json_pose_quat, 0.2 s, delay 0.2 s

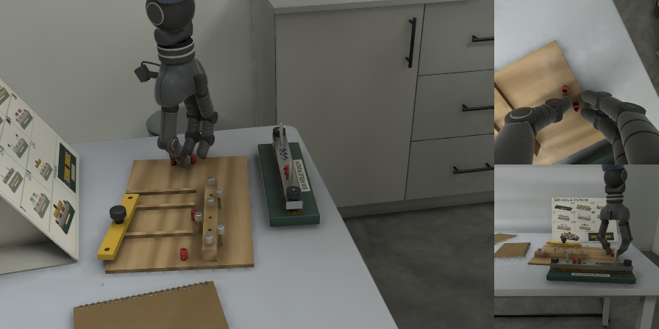R 886 -34 30, -2 -6 -100, -24 -97 6, 14, tips 0 -19 177, 15 17 178, -15 18 178. Camera 504 907 553, 25 -84 -48, -96 -26 -3
{"arm": {"position": [0.886, -0.034, 0.030], "rotation": [0.031, 0.992, -0.119, -0.004], "gripper": 0.014, "thumb": [0.000, -0.019, 0.177], "index": [0.015, 0.017, 0.178], "middle": [-0.015, 0.018, 0.178]}}

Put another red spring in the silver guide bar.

{"arm": {"gripper": 0.000, "thumb": [0.000, -0.011, 0.177], "index": [0.015, 0.009, 0.178], "middle": [-0.015, 0.010, 0.178]}}
